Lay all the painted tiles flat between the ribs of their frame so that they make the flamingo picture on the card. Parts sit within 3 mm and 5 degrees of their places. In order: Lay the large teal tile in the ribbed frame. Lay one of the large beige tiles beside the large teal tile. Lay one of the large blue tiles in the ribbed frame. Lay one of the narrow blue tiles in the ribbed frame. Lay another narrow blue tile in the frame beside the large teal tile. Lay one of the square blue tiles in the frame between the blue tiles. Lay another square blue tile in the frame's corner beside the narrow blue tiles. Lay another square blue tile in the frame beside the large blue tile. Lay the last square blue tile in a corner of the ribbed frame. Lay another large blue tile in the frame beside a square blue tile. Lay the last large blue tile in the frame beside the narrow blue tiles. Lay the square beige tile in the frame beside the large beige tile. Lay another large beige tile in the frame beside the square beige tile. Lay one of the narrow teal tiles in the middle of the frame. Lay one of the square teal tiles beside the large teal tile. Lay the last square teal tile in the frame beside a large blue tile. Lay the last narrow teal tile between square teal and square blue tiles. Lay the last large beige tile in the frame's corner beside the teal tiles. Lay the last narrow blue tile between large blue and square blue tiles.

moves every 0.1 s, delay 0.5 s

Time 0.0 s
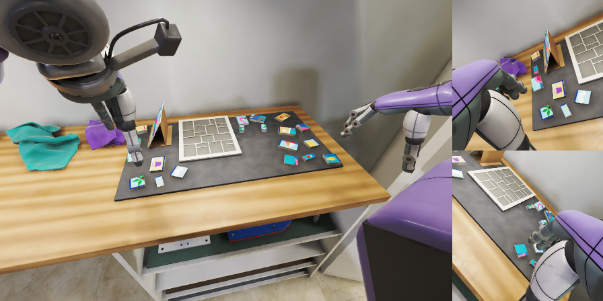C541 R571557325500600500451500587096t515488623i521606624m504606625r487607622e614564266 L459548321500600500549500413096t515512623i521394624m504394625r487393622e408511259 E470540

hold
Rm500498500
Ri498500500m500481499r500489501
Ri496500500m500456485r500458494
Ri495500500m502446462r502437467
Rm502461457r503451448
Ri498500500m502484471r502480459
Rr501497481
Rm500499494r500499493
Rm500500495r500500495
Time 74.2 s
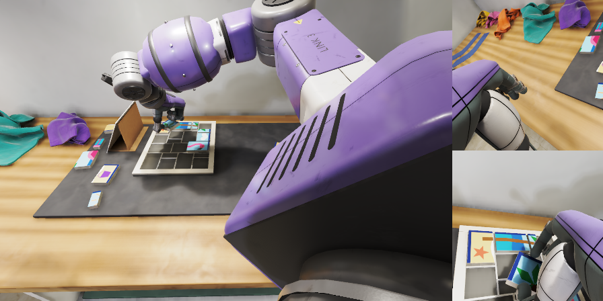C540 R461579383487598513563498578024t517520606i517573608m506545565r490542558e522511347 L424548286500600500587500450096t515512623i521394624m504394625r487393622e409531215 E439540

R521509521500526500500
R514508514500518500500t499504499
R507507508501510500500
R503505503
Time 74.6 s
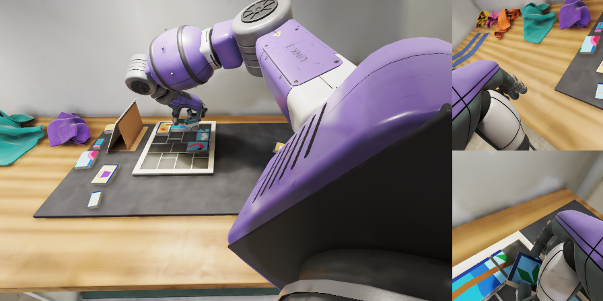C540 R473584394496598519593497536024t517520606i517573608m506545565r490542558e517515347 L424548286500600500587500450096t515512623i521394624m504394625r487393622e408531215 E439540

R501504501
hold
R500502500
hold
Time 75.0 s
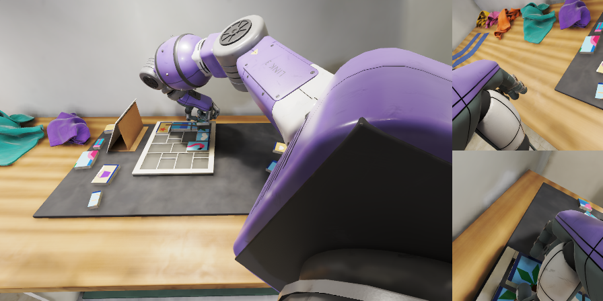C540 R481588402502598519600497502024t516520607i517574608m506545565r490542558e509521346 L424548286500600500587500450096t515512623i521394624m504394625r487393622e409531215 E439540

R500500500
hold
hold
hold
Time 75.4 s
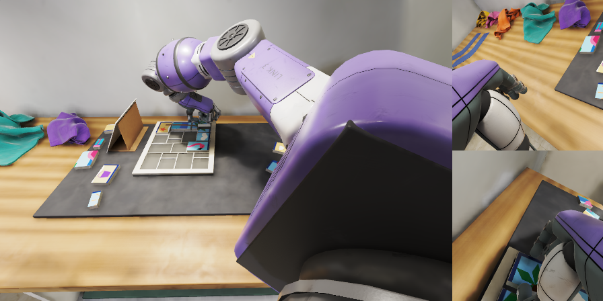C540 R481590403502598520600497501024t516520607i517574608m506545565r490542558e508523346 L424548286500600500587500450096t515512623i521394624m504394625r487393622e409531215 E439540

R500502500503501500500
R501504500505502500500
R501505500
R500504500501501500500
R500504500
R500503500
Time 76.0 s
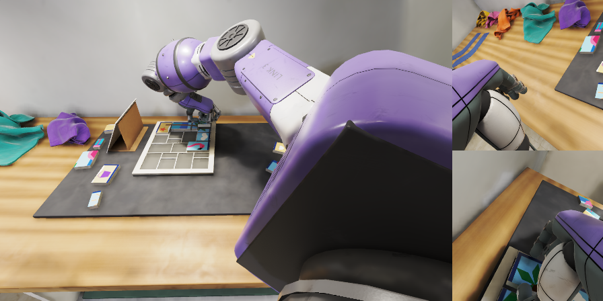C540 R481590403502598520600497501024t516520607i517574608m506545565r490542558e508523346 L424548286500600500587500450096t515512623i521394624m504394625r487393622e409531215 E439540

hold
hold
hold
Rt500502500i500498499
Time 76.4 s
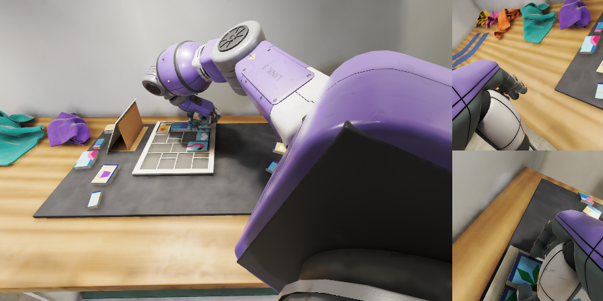C540 R482592403503597525600497499024t516520607i517574608m506545565r490542558e509524346 L424548286500600500587500450096t515512623i521394624m504394625r487393622e409531215 E439540

Rt500499500i500499500
Ri500501500
Rt499498500i500502500
Rt499496501i499505500m500499502r500499502
Rt500496501m500499505r500499505
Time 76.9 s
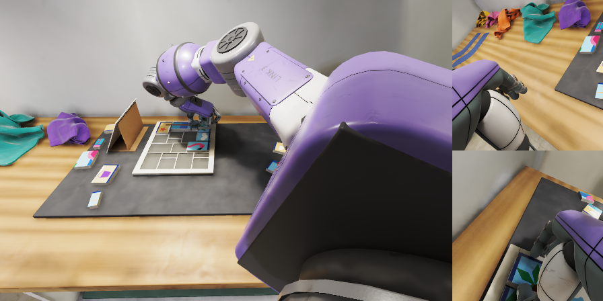C540 R482593403503597524600497499024t516520607i517574608m506545565r490542558e508524346 L424548286500600500587500450096t515512623i521394624m504394625r487393622e409531215 E439540

Rm500500506r500499505
Rm500500506r500499505
hold
Rm500499503r500500502
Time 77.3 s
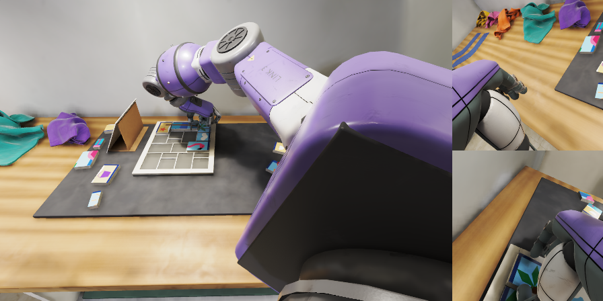C540 R482593403503597524600497499026t516519607i517574608m506545565r490542558e508524346 L424548286500600500587500450096t515512623i521394624m504394625r487393622e409531215 E439540

R500499500r500500501
R500496500m500500501
R500491500
R500486500
